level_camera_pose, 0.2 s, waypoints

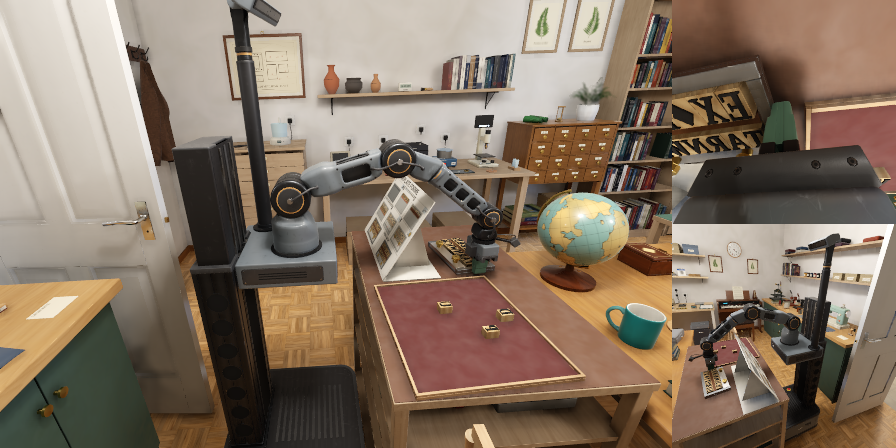R 449 550 919, 1 100 0, 16 0 -99, 0. Base. Camera 574, -1 38 93, 100 3 0
R612638480501600500516500401000 B500500500

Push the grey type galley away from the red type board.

R611638482501600500515500401000 B500500499
